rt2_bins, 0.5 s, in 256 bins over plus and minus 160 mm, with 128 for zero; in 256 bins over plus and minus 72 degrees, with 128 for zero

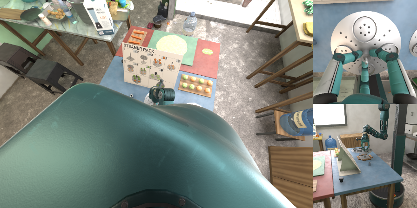R 295 196 104, 4 1 -100, -19 -98 -2, 17, tips 0 -16 152, 18 10 152, -12 7 152. Base. Head 37 70. Camera 73 33 793, 28 21 -94, 61 -80 0

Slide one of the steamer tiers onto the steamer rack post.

0 129 128 91 128 128 128 251 128 128 128 128 128 128 128 128 128 128 128 128 128 128
